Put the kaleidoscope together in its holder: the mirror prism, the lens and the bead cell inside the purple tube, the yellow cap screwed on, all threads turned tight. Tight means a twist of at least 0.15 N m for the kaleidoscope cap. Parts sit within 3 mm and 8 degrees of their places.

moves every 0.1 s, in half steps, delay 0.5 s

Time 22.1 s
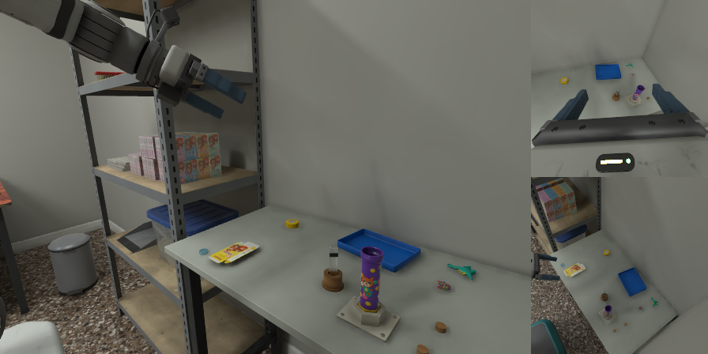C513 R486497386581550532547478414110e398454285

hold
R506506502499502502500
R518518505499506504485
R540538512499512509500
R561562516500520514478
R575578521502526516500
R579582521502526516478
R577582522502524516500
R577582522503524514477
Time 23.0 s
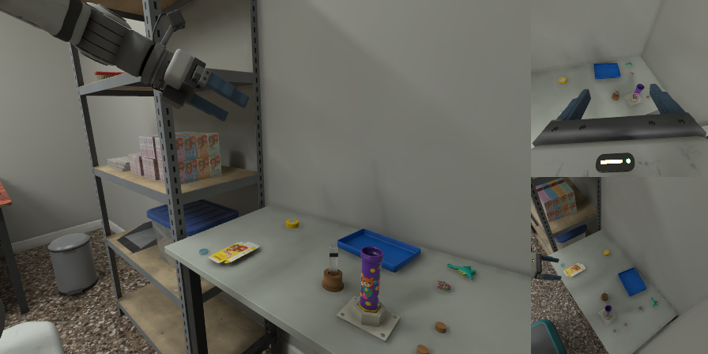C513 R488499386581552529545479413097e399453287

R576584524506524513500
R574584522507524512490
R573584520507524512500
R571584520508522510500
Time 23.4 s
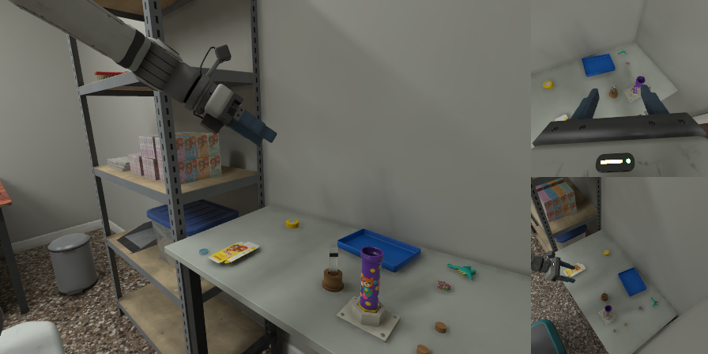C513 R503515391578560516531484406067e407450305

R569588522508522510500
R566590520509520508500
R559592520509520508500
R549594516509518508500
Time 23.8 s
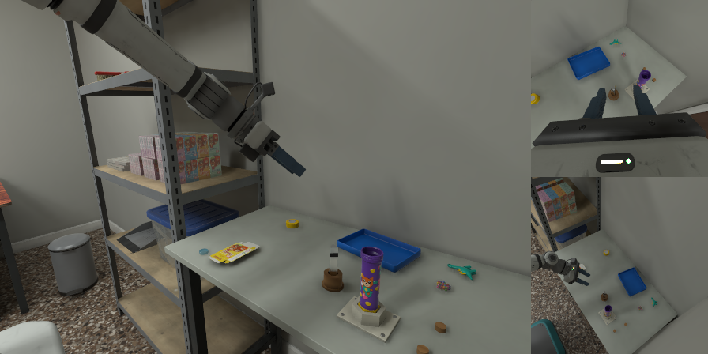C513 R519533395574567505516490402046e422451325

R533576512506514506500
R515546503
R501518498
hold
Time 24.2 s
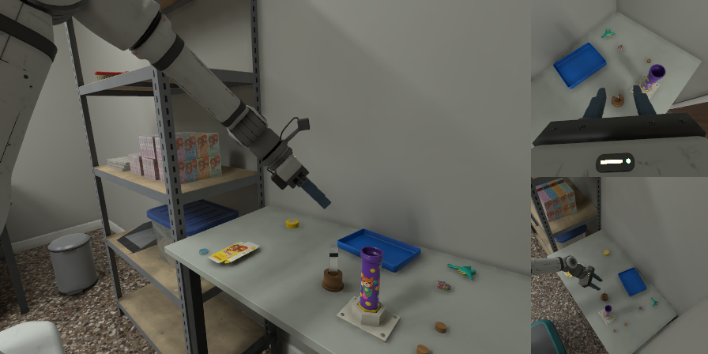C513 R534552399569573498500497400046e438458341

hold
R500500500
R500500500500500500496
R502514501500498500500
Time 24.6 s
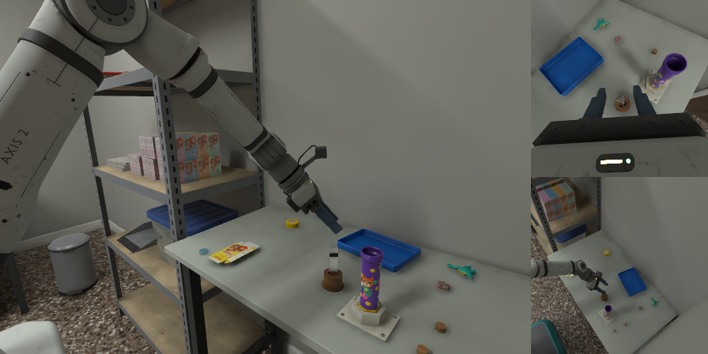C513 R540565401566575495492500400046e449466350

R502536504502498501487
R502550504502498501500
R501550503500498500495
R500542500
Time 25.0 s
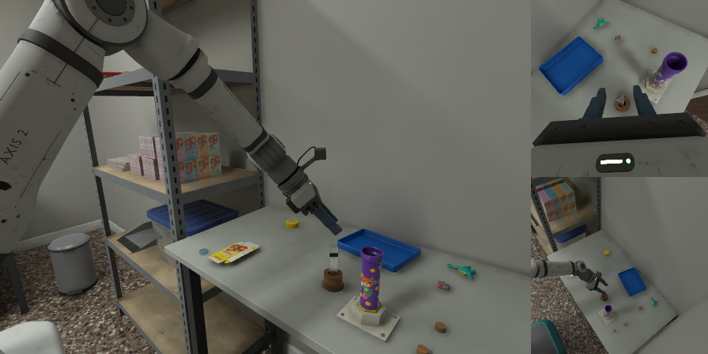C513 R540566401566575495492500400046e449466350

R500530500500498500500
R500518500
hold
hold
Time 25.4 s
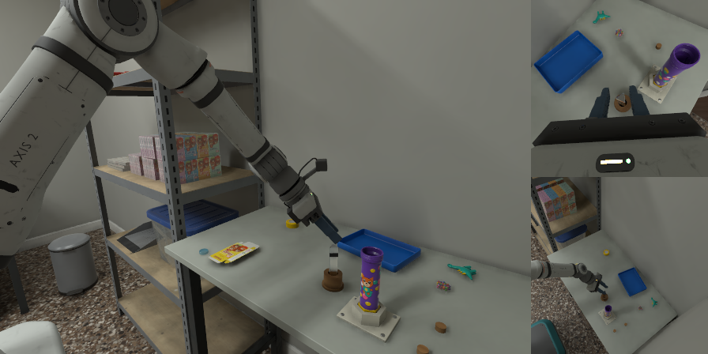C513 R540573402566575496494500400029e452468352

R500500500500500500483
hold
hold
hold
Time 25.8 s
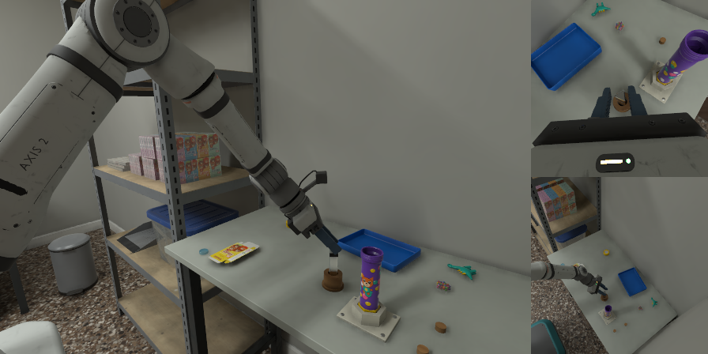C513 R540579402566575497495500400029e454471355

hold
hold
R500486500
R500470500
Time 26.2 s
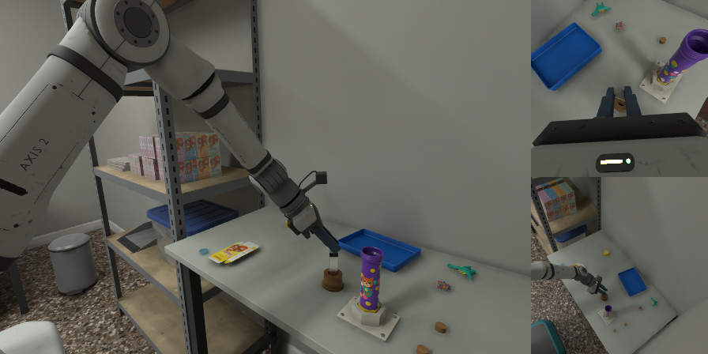C513 R540579402566575497495500400017e455471355

R498454499
R499442497500502500500
R504420491502512497500
R509400482502524494500
R517394463502536494500
R525400444502544494500
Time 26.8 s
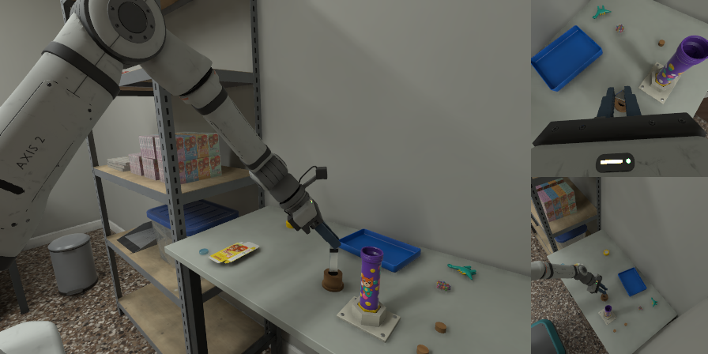C513 R540575402566575497495500400016e454470354

R533412428502550497500
R535422418501554498500
R539442408499558504500
R538464406500556507500
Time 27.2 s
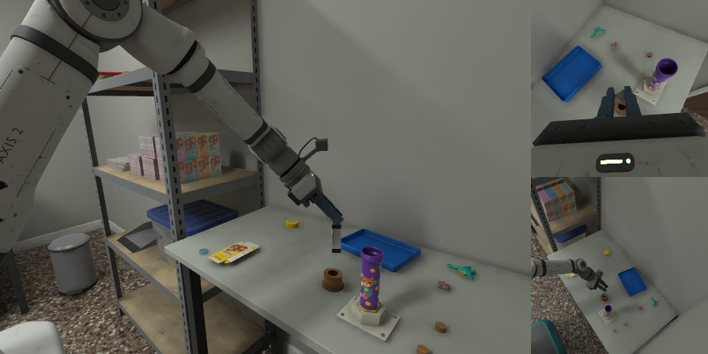C513 R541558399567574490483502401016e448465349

R528494432500540507500
R513518466497520505500
R502518489
hold
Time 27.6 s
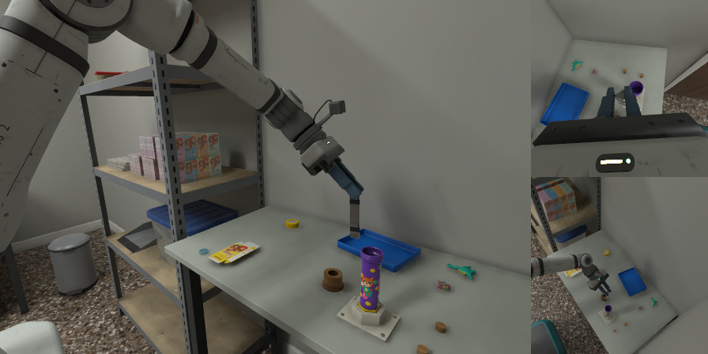C513 R548540384560573468449503414016e448463345

hold
R500500500
hold
R499506502
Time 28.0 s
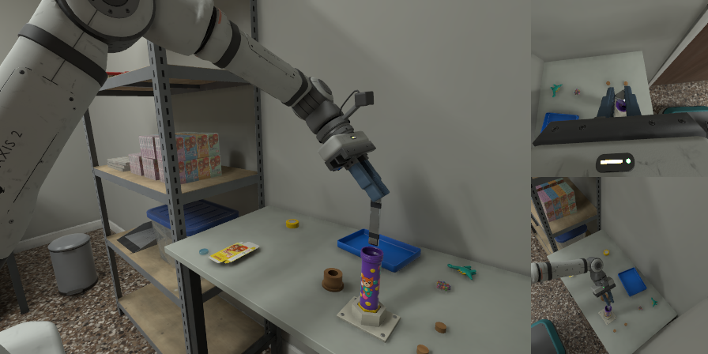C513 R552540372547575454430500429016e455466344

R495510504503498499500
R496520507503496499500
R495526504501496498500
R498530503
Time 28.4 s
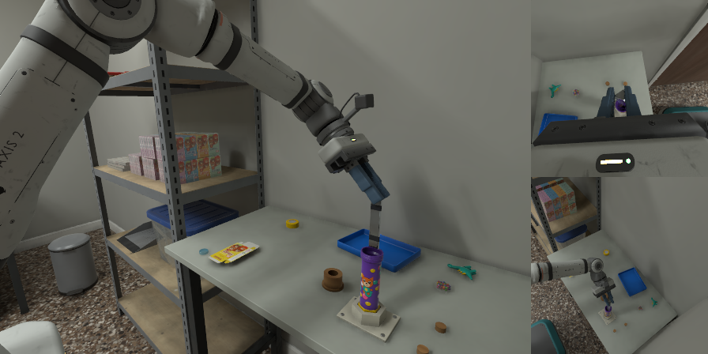C513 R552540372547575454430500429016e455466345

R499530502500498500500
R500536500
R500542500
R500550500
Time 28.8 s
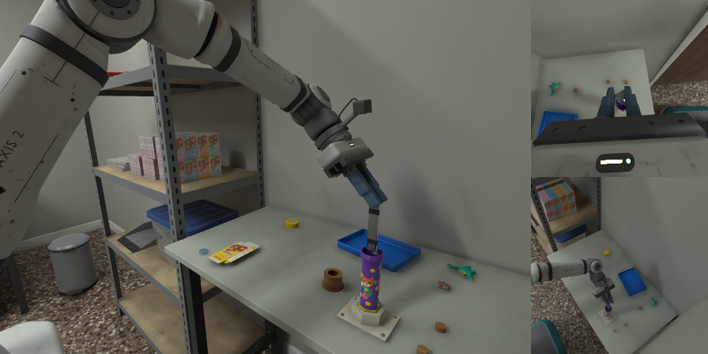C513 R552543372548576455431501427016e455466345

R500554500
R500552500
R500548500
R500532500
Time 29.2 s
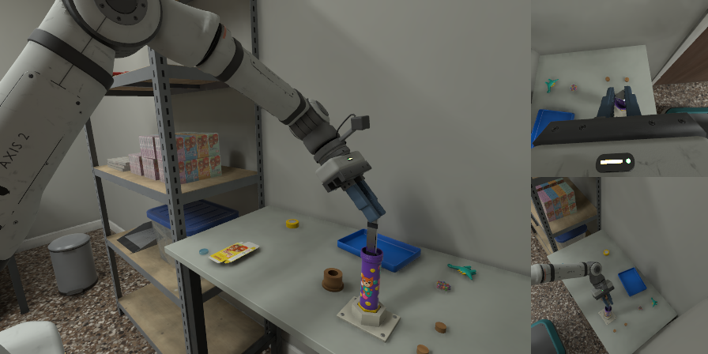C513 R552550373549575456432501427016e456467346

R500518500
hold
hold
hold
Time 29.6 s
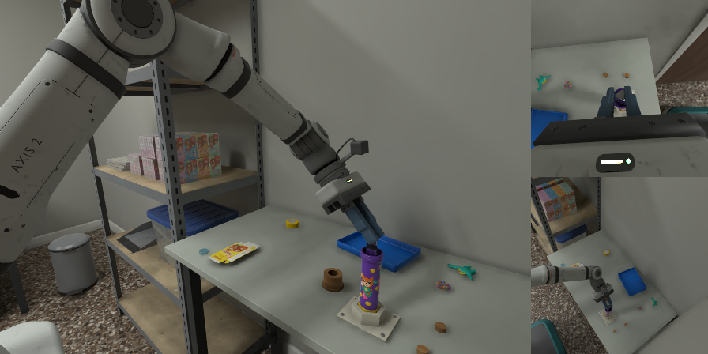C513 R552561373549575456432501427016e459470348

hold
hold
R500500500500500500510
hold
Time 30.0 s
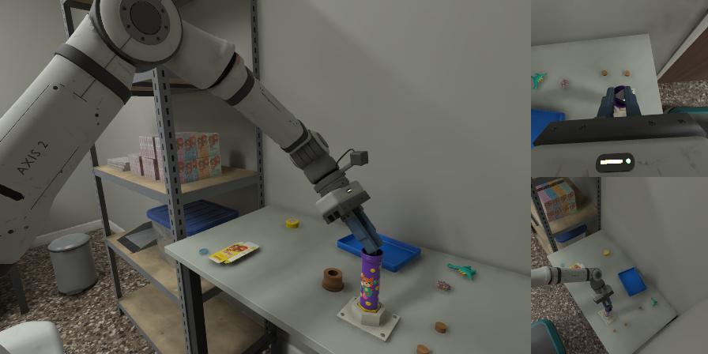C513 R552565373549575456432501427016e461472349

hold
R498498499
R498498499500500500510
R500494500
R500488500500500500511
R500482500
R500482500
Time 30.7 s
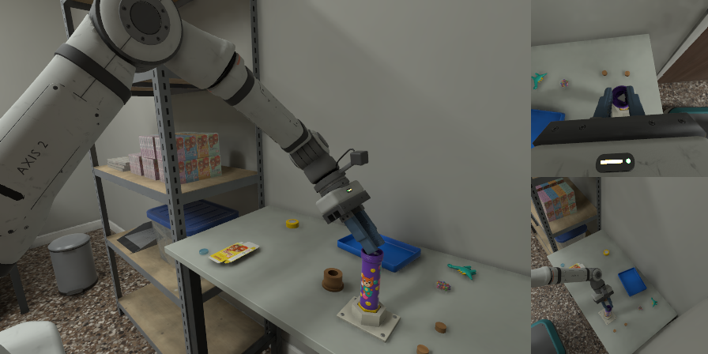C513 R552564373549575456432501427027e461472349

hold
R500496500
hold
hold
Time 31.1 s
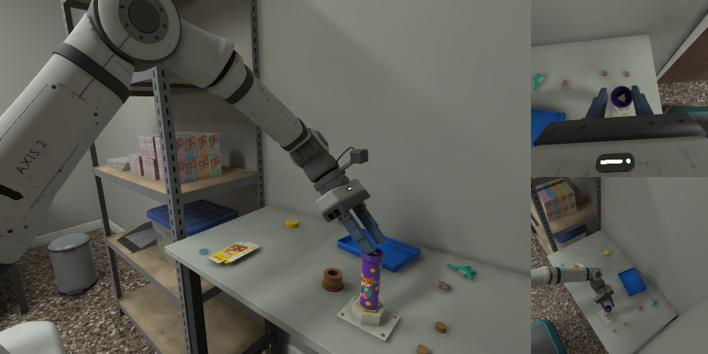C513 R552563373549575456432501427045e460471349

hold
R485494512499492497500
R466490526496484495500
R444492542494474494500
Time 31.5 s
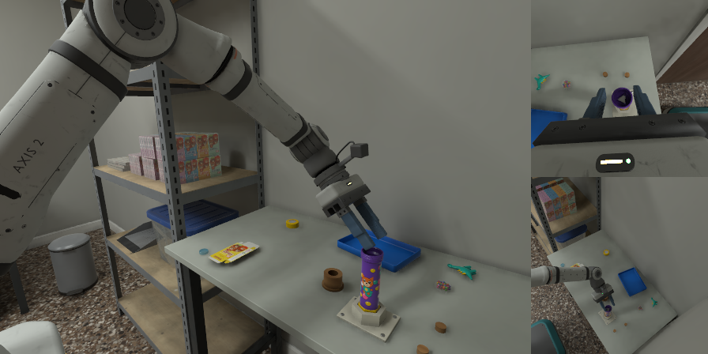C513 R552561373549575456432501427046e460471349

R431502553493468493500
R423508559493462493500
R420510560494462494503
R421514561496462495500
R423516559495462497500
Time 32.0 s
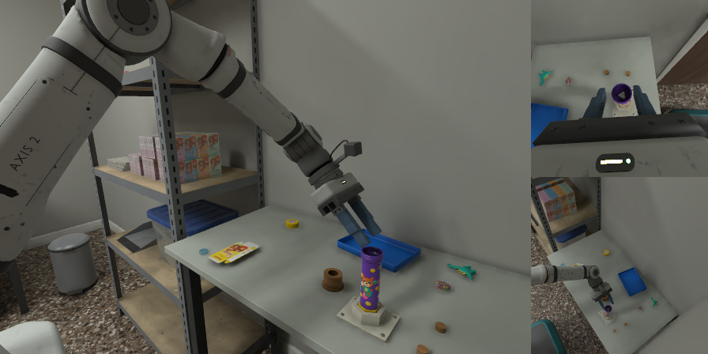C513 R548560375552574458436501423046e457469349

R421518561497460498500
R421518561498460499500
R421520561498460499500
R420520562498462499500
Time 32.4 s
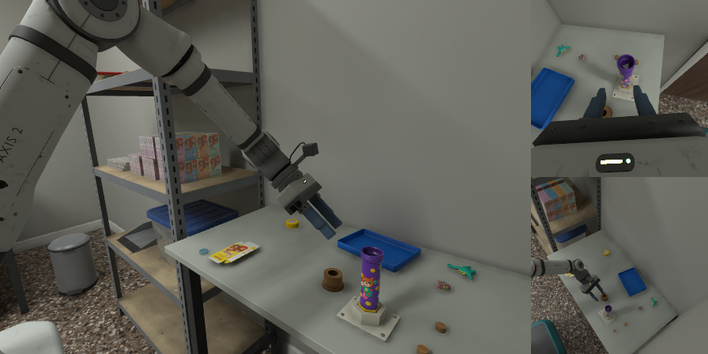C513 R533561387565569469458500409047e446464350

R419522561500462500500
R416524562499460502500
R416526562501460503500
R415528564501460503500
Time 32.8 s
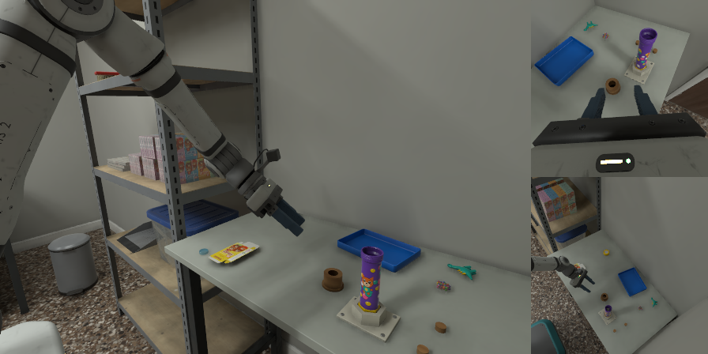C513 R517565400573567487485498401049e437462351

R413530562499460504500
R412530564499460504500
R409532565500462507500
R408536566500462507500
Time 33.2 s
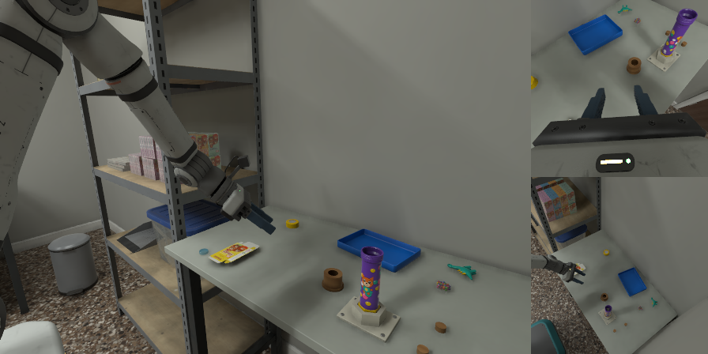C513 R500569413574566508513497401049e431461353

R407540565499462509500
R408544564497462508500
R411552561496464509500
R420558552494466508500
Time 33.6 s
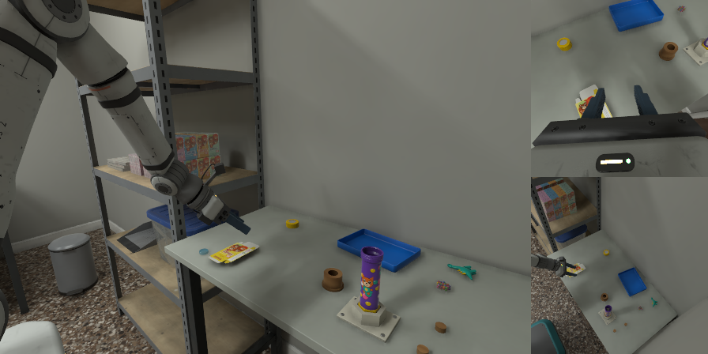C513 R482575427568568528541497409049e426461356

R448552535496478507500
R477538516498490503500
R495520504
hold
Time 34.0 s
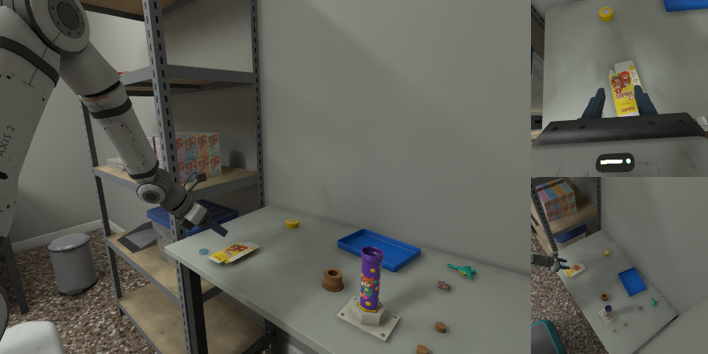C513 R463584440554572544564499423049e421465363

R500498500
hold
R500502500500500500495
R498516496499500502500
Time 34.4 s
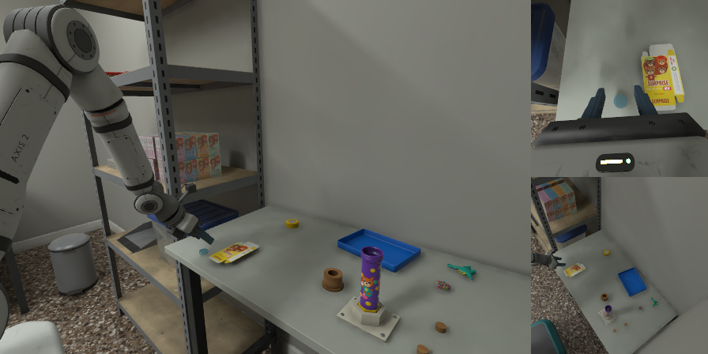C513 R451594448543575549575500434049e420470371

R497530493499500502489
R498532496
R499524497
R500512500
hold
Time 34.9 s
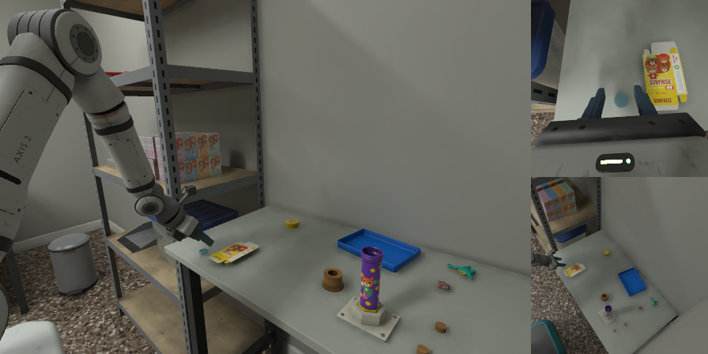C513 R451595448543575550576500435049e420471372

hold
R500498500500500500485
hold
hold
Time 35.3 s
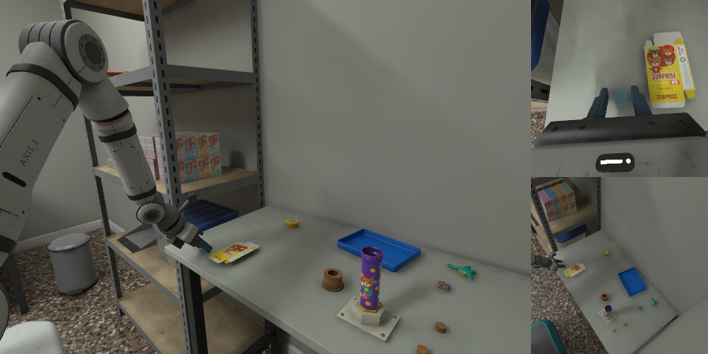C513 R451601448543576549576500435038e420474376

hold
hold
hold
R501492498
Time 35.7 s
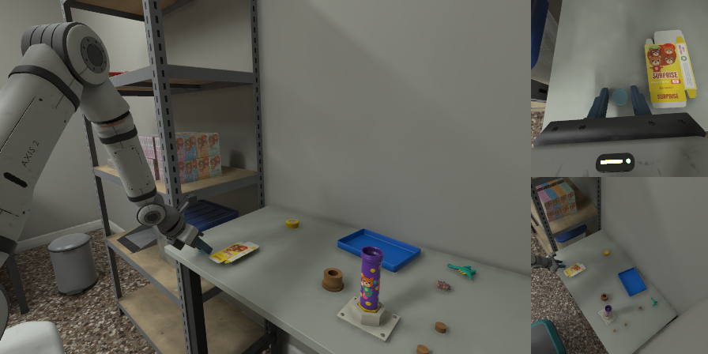C513 R451601448543576549576500435032e420474376

R506480494500502500500
R528458480501508498500
R553442463502512497500
R575438449501516496500
R585444441498520496500
R589450439498524496500
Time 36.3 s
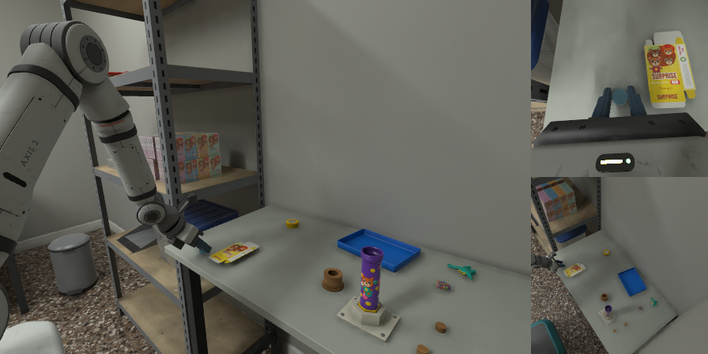C513 R451600447543576549576500435027e420474376

R589454434497524498500
R590458433497524498500
R591460435497524498500
R591462435499526497500
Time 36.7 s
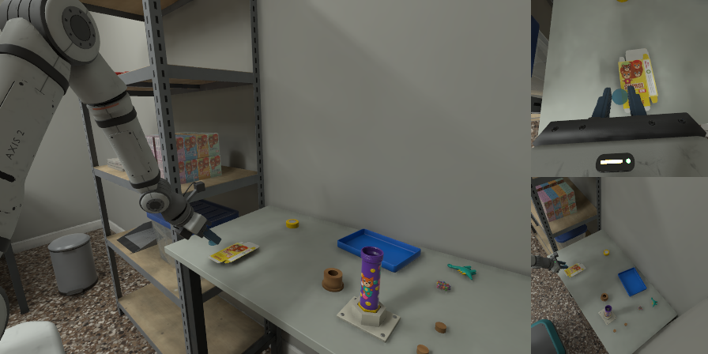C513 R463589439549575546569499428027e423467366

R592464434499526497500
R592464434498524499500
R592464434500524500500
R592466434500526500500
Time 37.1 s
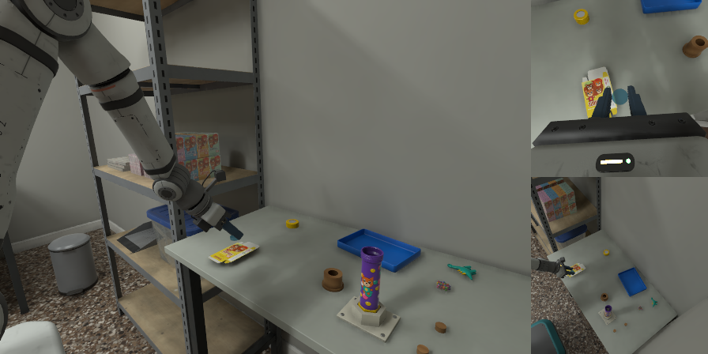C513 R481580425556575535556497417027e428461355

R592468434500526500500
R592470434500524500500
R592472434502524501500
R592472434503524499500
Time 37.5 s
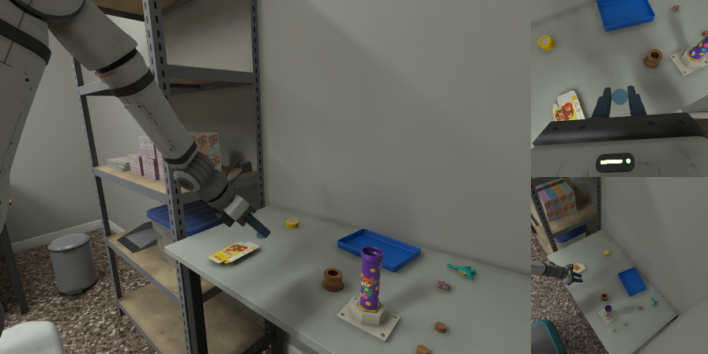C513 R500572412562575524541496409027e432458346

R592474434503522499500
R593476432502522501500
R593480432502522501500
R588488436502520501500
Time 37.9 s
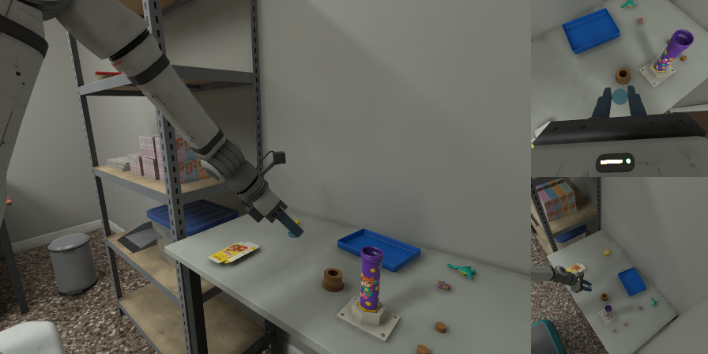C513 R519566397565575514524497403027e436457340

R576498443502516501500
R548508464
R519514486
R503508499
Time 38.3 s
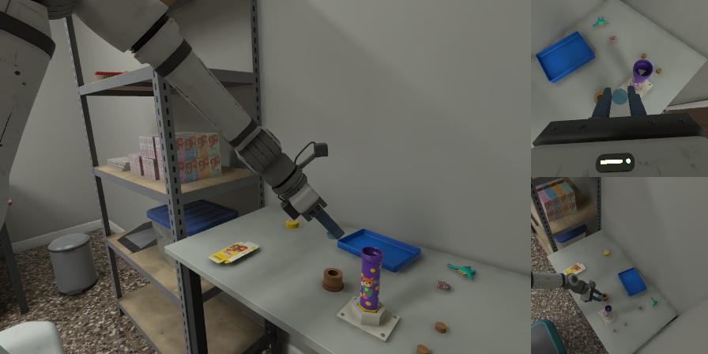C513 R538560383566575504508499400027e442458336

hold
hold
R500506500
R502510501
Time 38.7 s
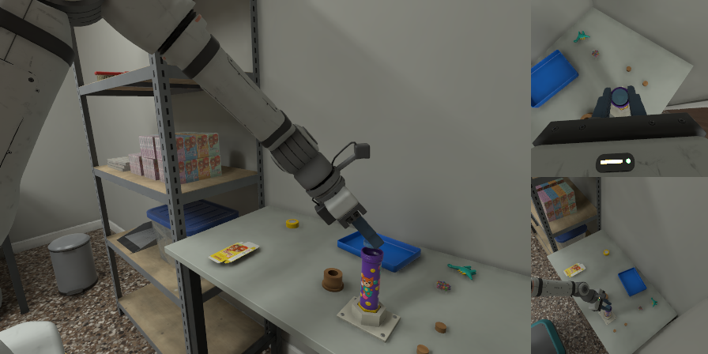C513 R552561373565576499499500400027e450460334

R502512501
R500510500500500500510
R498506499
hold
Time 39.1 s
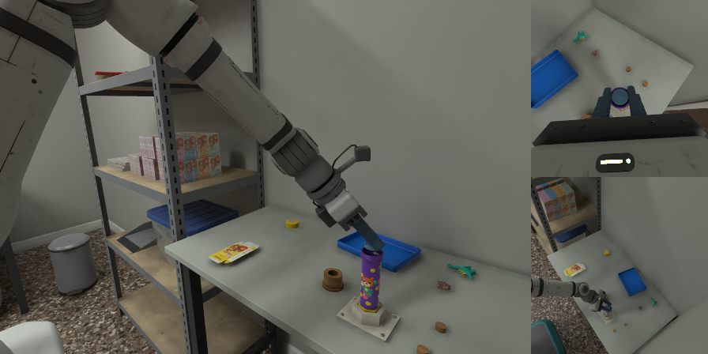C513 R552562373565576499499500400027e451461335

hold
hold
hold
R513482506501502498500
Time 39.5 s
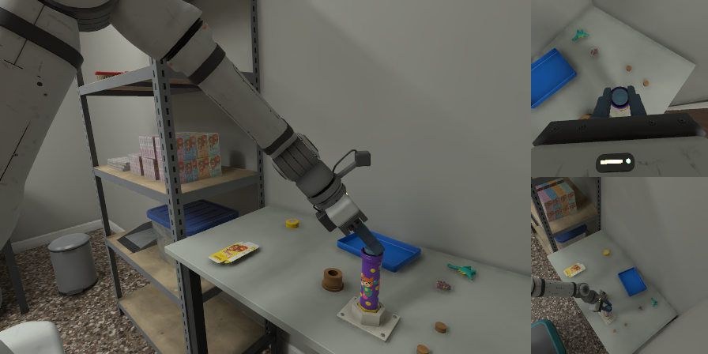C513 R552564373565576499499500400028e452461335

R532470514502504497507
R562486526499506497500
R587514538498508499513
R600536545498510499500
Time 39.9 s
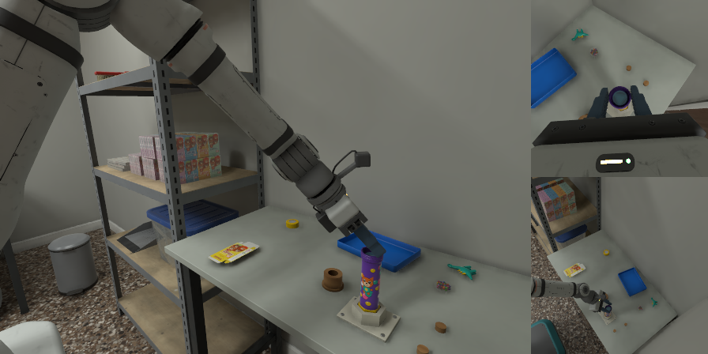C513 R552564373565576499499500400037e452461336

R598542543498510499505
R593546540499510497500
R593552540499508497500
R592558539501508498500
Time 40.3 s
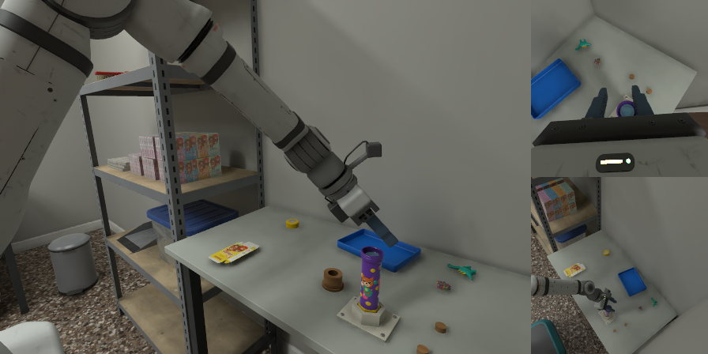C513 R561561377566575497496500400046e455463337

R589562540502508497500
R581570537502508497500
R570576532501508498500
R547568519
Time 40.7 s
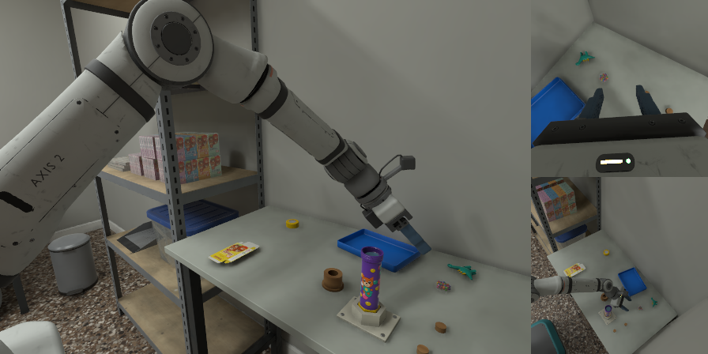C513 R581570386566575492488499401055e471478347

R522552510500502500500
R506524502
R502508501
hold
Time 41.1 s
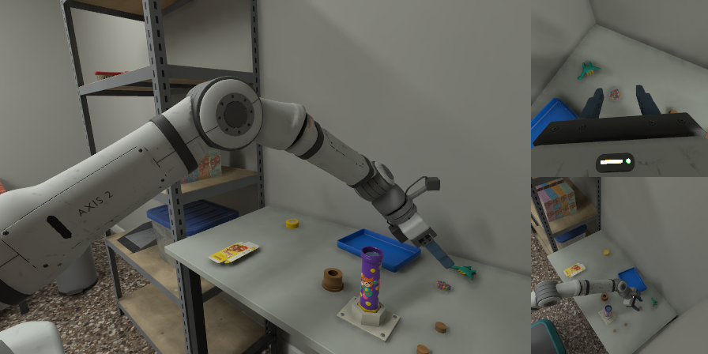C513 R599584393566574488483500402055e486500355

hold
R496516499500500500494
R493532500500500500488
R494536501
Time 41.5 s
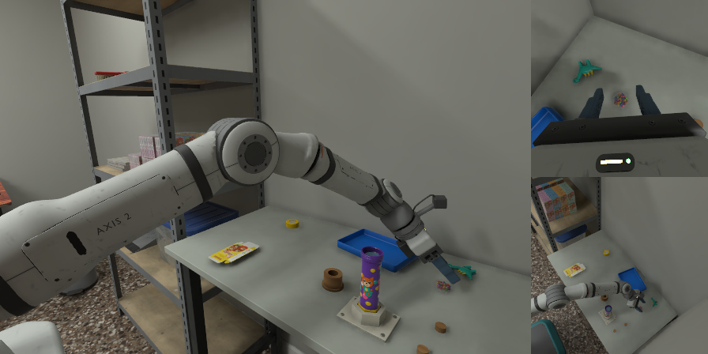C513 R603593395566574487481500402055e491514358

R499524502
R500512500
hold
hold
R498498499500500500484
